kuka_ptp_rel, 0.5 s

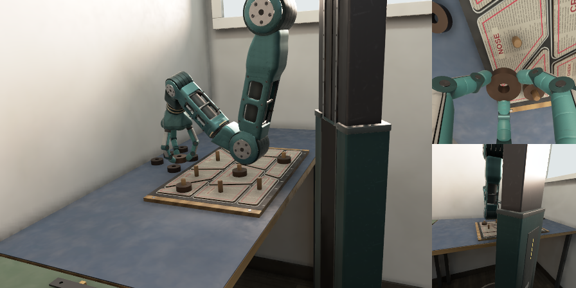R joints 33 6 129 -25 -101 -152, 336 -223 917, 1 0 -100, -29 96 0, 39, tips 0 -27 151, 24 14 152, -24 14 151. Torso joints 689. Base. Camera 287 990 1287, -6 -96 -27, -100 8 -6

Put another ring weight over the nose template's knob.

PTP_REL {A1 8.27, A2 -4.34, A3 1.41, A4 3.83, A5 3.99, A6 -2.96}
GRIP(24.2)
